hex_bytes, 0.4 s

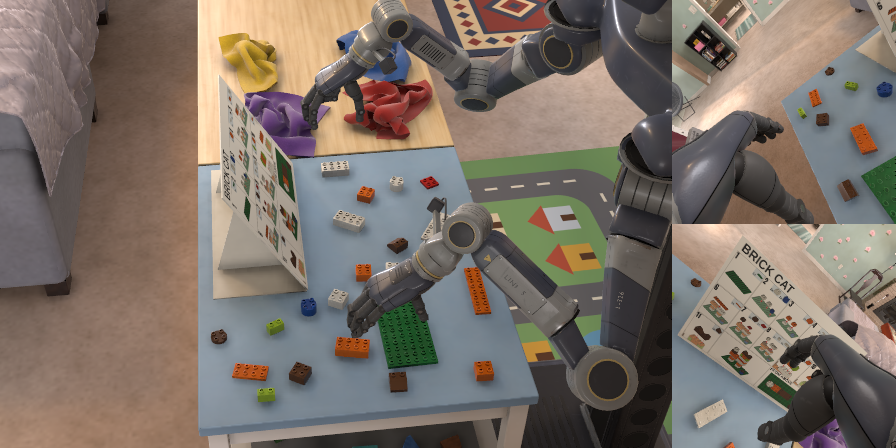R -13 1111 1570, 0 100 0, -98 0 -17, 81, tips 15 -2 124, 24 91 125, 6 96 125, -10 40 66, -22 39 59. L 76 1173 1079, 0 100 0, 99 0 11, 96, tips 15 12 123, 21 -106 124, 4 -106 125, -13 -107 122, -28 -104 102. Base. Camera 2138, -1 66 75, 100 1 0

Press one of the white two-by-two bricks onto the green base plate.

BC28AAAB17F581A4648338018EA8037FF78280780C731800800800800800800800800800800800800800000800800800800800800800800800800800800800800800800800800
